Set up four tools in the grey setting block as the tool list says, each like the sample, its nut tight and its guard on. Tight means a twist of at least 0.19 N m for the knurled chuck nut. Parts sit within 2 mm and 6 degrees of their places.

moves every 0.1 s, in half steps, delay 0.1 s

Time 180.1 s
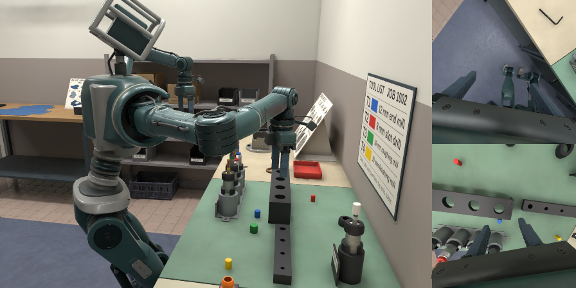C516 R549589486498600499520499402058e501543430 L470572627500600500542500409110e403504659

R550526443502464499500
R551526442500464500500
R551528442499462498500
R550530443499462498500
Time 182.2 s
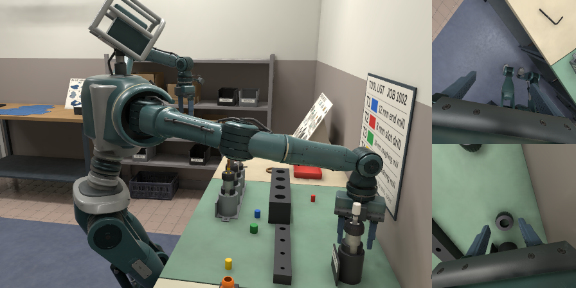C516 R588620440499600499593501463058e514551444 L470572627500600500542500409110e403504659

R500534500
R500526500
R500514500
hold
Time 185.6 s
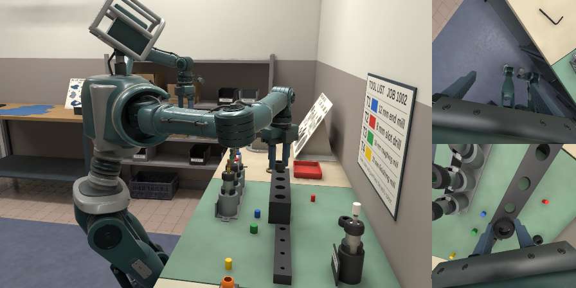C516 R549589507500600499585500552041e512542440 L470572627500600500542500409110e403504659

R447466587501466502500
R447468587501464502500
R448468589500464500500
R447468587500464500500
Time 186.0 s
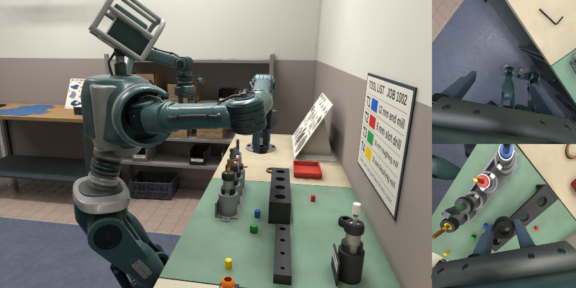C516 R538582526500600499568501573041e519537452 L470572627500600500542500409110e403504659

R448470589501464502500
R449476586501466502500e524476579
R452484580500468500500e518478573
R459494568502472499500e513488565
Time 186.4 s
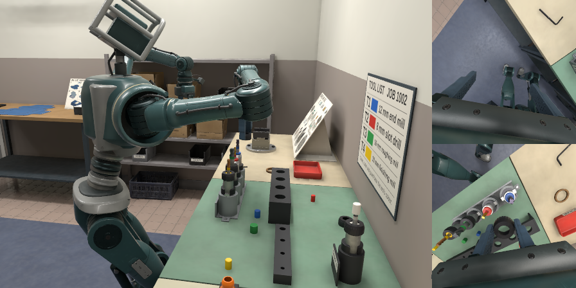C516 R527576545500600499547501588041e526533469 L470572627500600500542500409110e403504659

R475506545502482499500
R489516521501492502500
R497514507
R498506501500500500500
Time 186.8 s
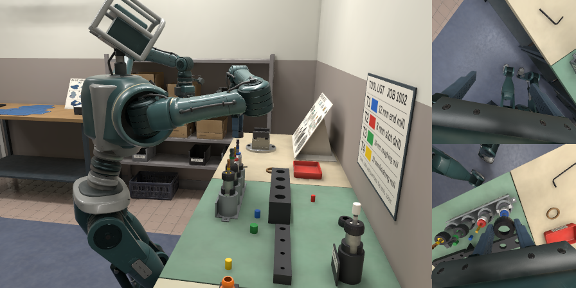C516 R522578553500600499536501593041e528532479 L470572627500600500542500409110e403504659

hold
hold
R501508502
R503520501
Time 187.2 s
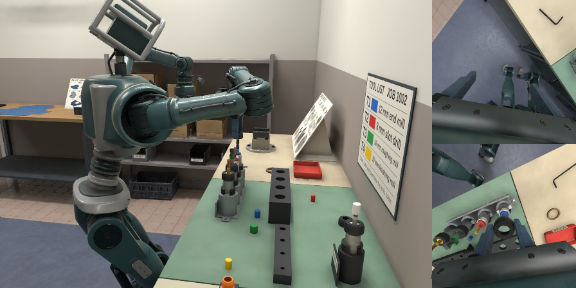C516 R522578553500600499536501593041e528532479 L470572627500600500542500409110e403504659

R502530499
R500536500
R500538500
R500538500
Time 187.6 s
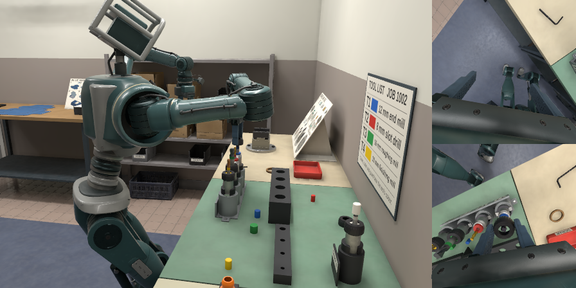C516 R522585553500600499536501593041e528535479 L470572627500600500542500409110e403504659

R500538500
R500534500
R500526500
R500518500
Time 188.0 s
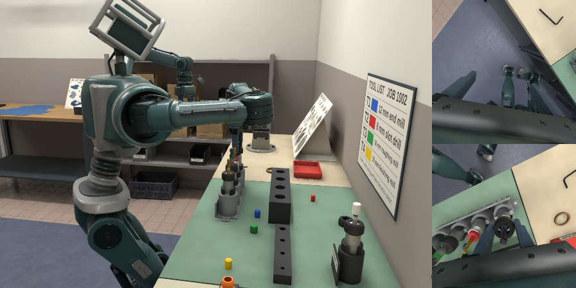C516 R522593553500600499536501593041e529539479 L470572627500600500542500409110e403504659

R500512500
R500508500
R500504500
hold
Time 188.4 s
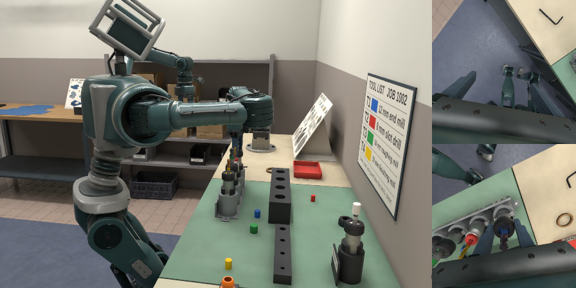C516 R522596553500600499536501593041e529540479 L470572627500600500542500409110e403504659

hold
R500502500500542500500
R500502500500586500500e499490498
R500502500500602500500
R500502500500602500500
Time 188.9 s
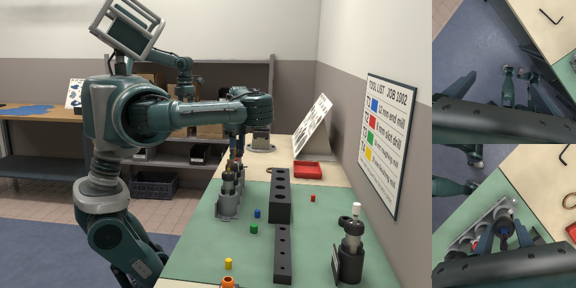C516 R522596553500600499570501571041e529540479 L470572627500600500542500409110e403504659

R500502500500602500500
R500502500500602500500
R500502500500602500500
R500502500500604500500
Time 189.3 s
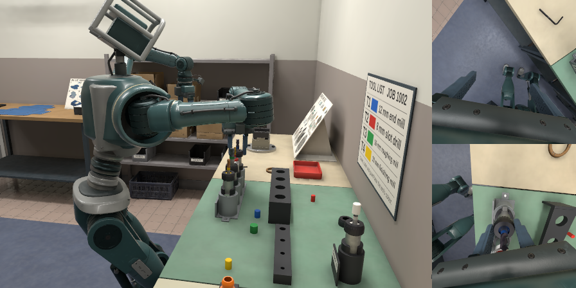C516 R522596553500600499600500503041e529539479 L470572627500600500542500409110e403504659

R500502500500604500500e499490498
R498502501500602500500
R498502501500602500500
R498502501500602500500
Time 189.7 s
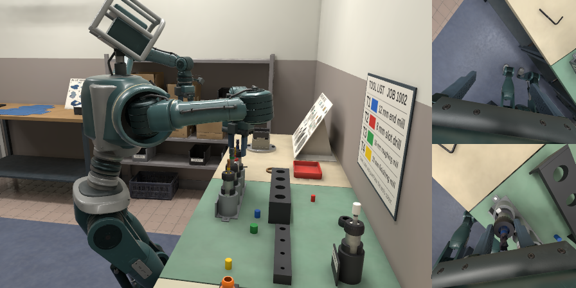C516 R522596553500600499574499432041e529537479 L470572627500600500542500409110e403504659

R498502501500602500500
R498502501500602500500
R498502501500602500500e499492503
R498502501500602500500
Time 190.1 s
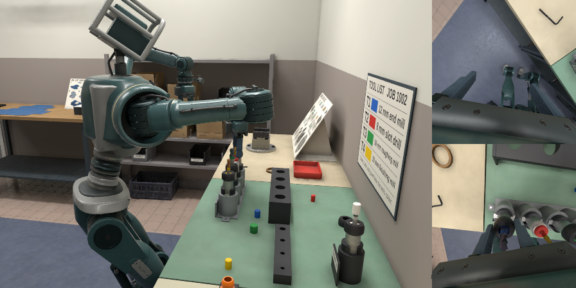C516 R522596553500600499506499400041e529537479 L470572627500600500542500409110e403504659

R498502501500602500500
R498502501500602500500
R498502501501602502500e498490501
R499502503501594502500
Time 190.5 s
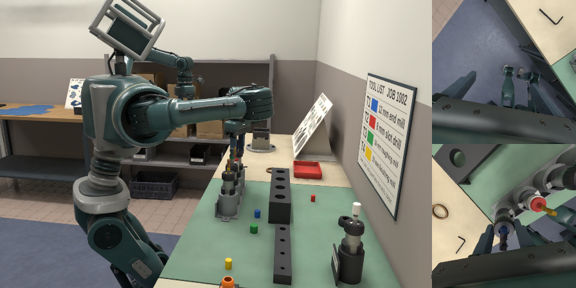C516 R522596553500600499435500424041e528536479 L470572627500600500542500409110e403504659

R499502503500560500500
hold
hold
hold
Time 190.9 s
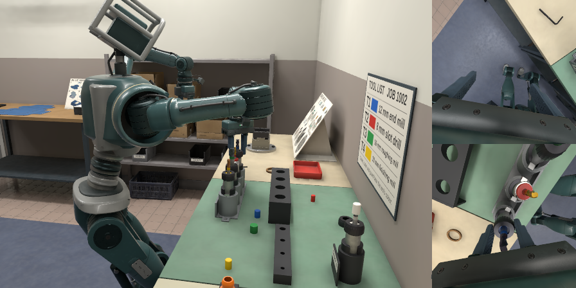C516 R522596553500600499412500452041e528534479 L470572627500600500542500409110e403504659

R500500500500500500500
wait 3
R501500502500500500514
R500500500500500500509
R500500500
hold
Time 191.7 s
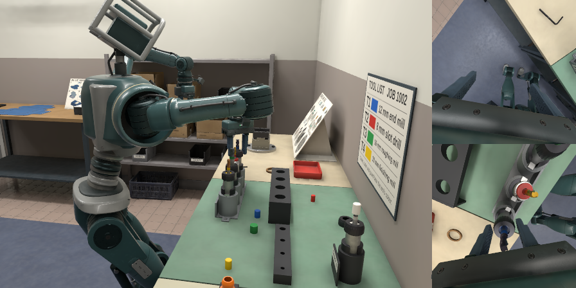C516 R522596553500600499412500452053e528534479 L470572627500600500542500409110e403504659

R500500500500482500500
R499502503500442500500
R499502503500410500500
R500502500500398500500
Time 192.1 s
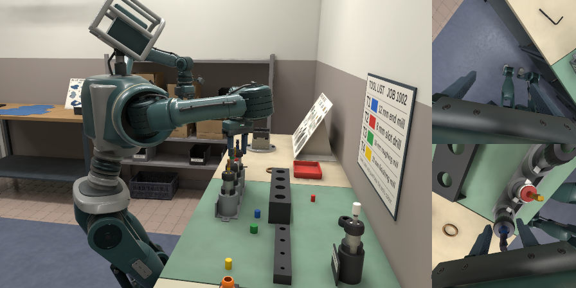C516 R522596553500600499423500436050e528535479 L470572627500600500542500409110e403504659

R500500500500398500500
R500500500500396500500e500500500
R500500500500396500500
R500500500500396500500
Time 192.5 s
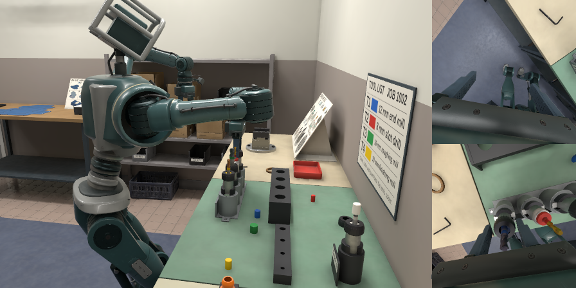C516 R522596553500600499479499402050e529536479 L470572627500600500542500409110e403504659

R500500500500396500500
R500500500500396500500
R500500500502396499500
R500500500502396499500e500500496
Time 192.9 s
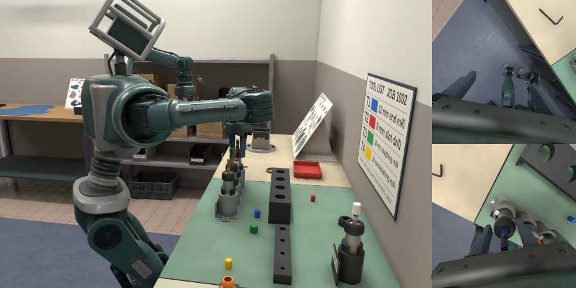C516 R522596553500600499562499422050e529538479 L470572627500600500542500409110e403504659

R500500500500396500500
R500500500500396500500
R500500500500396500500
R499500498500396500500
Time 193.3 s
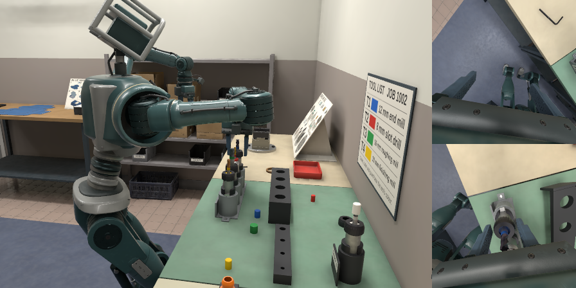C516 R522596554500600500599500489050e529539479 L470572627500600500542500409110e403504659

R500500500500396500500
R500500500500396500500e500500500
R500500500500396500500
R500500500500396500500
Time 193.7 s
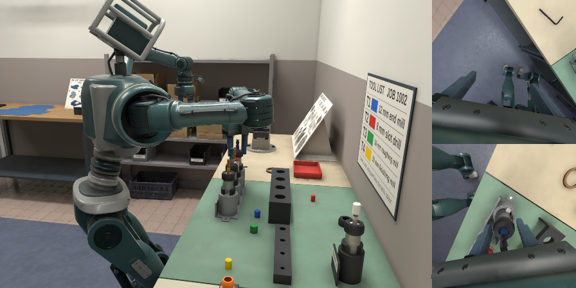C516 R522596553500600499578501562050e529540479 L470572627500600500542500409110e403504659

R500500500500396500500
R500502500500396500500
R500500500500396500500e500498500
R500500500500396500500
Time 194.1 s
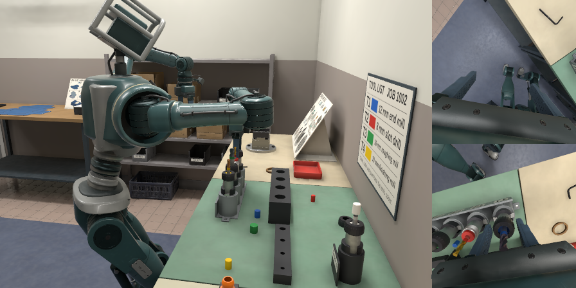C516 R522596553500600499512501599050e529541479 L470572627500600500542500409110e403504659

R501500502502396499500
R500500500500396500500
R502500499500396500500
R500500500500398500500e500500500
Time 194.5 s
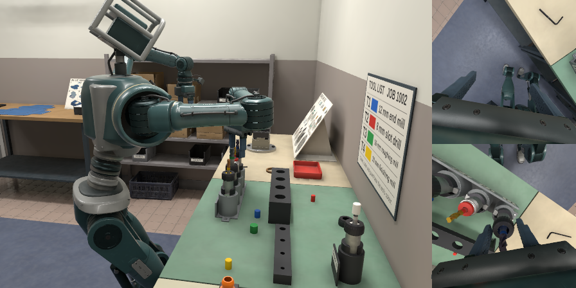C516 R522596553500600499438501579050e529542479 L470572627500600500542500409110e403504659

R500500500500414500500
R500500500500452500500
hold
hold
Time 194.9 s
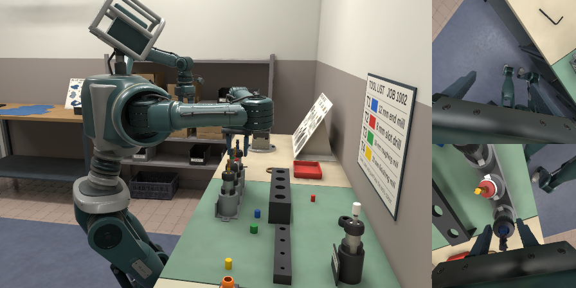C516 R522596553500600499405500531050e529542479 L470572627500600500542500409110e403504659

R500500500500500500460
R500500500500500500460
R500500500500500500460
R500500500500500500460
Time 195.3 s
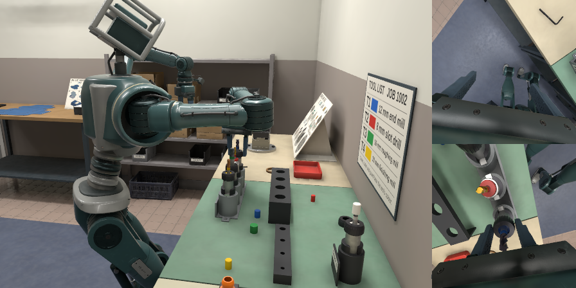C516 R522596553500600499405500530041e529542479 L470572627500600500542500409110e403504659

hold
hold
R500500500500518500500
R500500500500558500500
R500500500500592500500
